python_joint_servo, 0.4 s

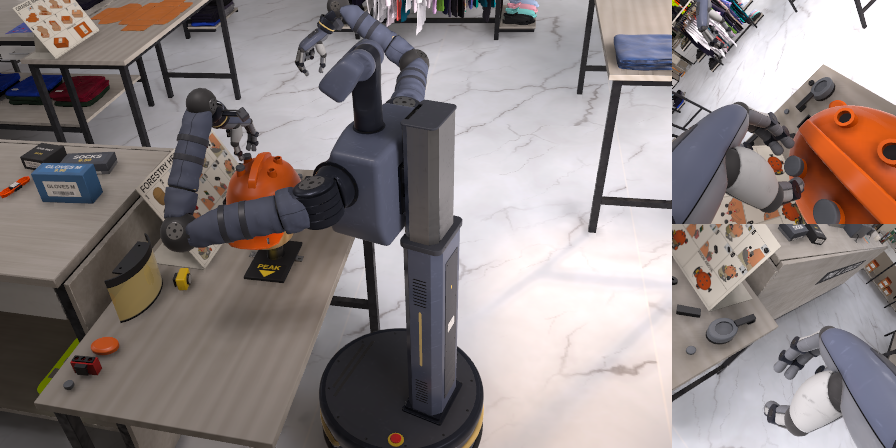R joints 98 74 -65 79 106 -91 -30, 512 -459 327, 0 0 -100, 76 64 0, 33, tips 15 23 124, 24 70 125, 7 71 125, -10 40 66, -21 40 59. L joints 78 36 -34 117 108 -97 -2, 379 93 338, 1 -5 -100, -8 100 -5, 33, tips 16 -22 124, 24 -71 125, 6 -71 125, -10 -42 64, -22 -40 58. Torso joints 595. Base. Camera -665 1247 1163, 46 -67 -58, -86 -50 -9
right.servo_j([1.703, 1.286, -1.130, 1.374, 1.850, -1.587, -0.520])
right.gripper.move(0.033)
right.move_thumb(0.015, 0.023, 0.124)
right.move_index(0.024, 0.070, 0.125)
right.move_middle(0.007, 0.071, 0.125)
right.move_ring(-0.010, 0.040, 0.066)
right.move_little(-0.021, 0.040, 0.059)
left.servo_j([1.366, 0.632, -0.600, 2.043, 1.882, -1.698, -0.031])
left.gripper.move(0.033)
left.move_thumb(0.016, -0.022, 0.124)
left.move_index(0.024, -0.071, 0.125)
left.move_middle(0.006, -0.071, 0.125)
left.move_ring(-0.010, -0.042, 0.064)
left.move_little(-0.022, -0.040, 0.058)
torso.move(0.595)
base.move(0.000, 0.000, 0.000)

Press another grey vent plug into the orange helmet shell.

right.servo_j([1.703, 1.285, -1.130, 1.375, 1.849, -1.587, -0.519])
right.gripper.move(0.032)
right.move_thumb(0.016, 0.022, 0.124)
left.servo_j([1.442, 0.608, -0.590, 1.985, 1.923, -1.736, -0.010])
left.gripper.move(0.034)
left.move_thumb(0.015, -0.022, 0.124)
left.move_index(0.024, -0.070, 0.125)
left.move_middle(0.006, -0.072, 0.125)
left.move_ring(-0.010, -0.040, 0.065)
left.move_little(-0.021, -0.040, 0.059)
